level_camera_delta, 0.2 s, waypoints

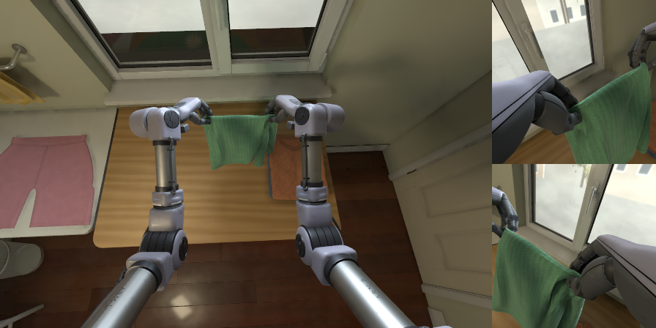R 81 636 416, -44 90 2, -31 -18 93, 1, tips 16 44 122, 22 60 126, 5 60 126, -12 58 120, -29 53 109. L -130 637 409, 44 90 5, -25 18 -95, 1, tips 16 -44 123, 22 -60 126, 5 -60 126, -12 -57 120, -29 -51 109. Base. Camera 1045, 0 93 36, 100 0 0

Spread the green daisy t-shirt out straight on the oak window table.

R500500500500500500499t503525487i498478491m500489496r500499499l500500500 L500500500500500500499t504471485i498522491m500513494r500501499l500500500 B503440501
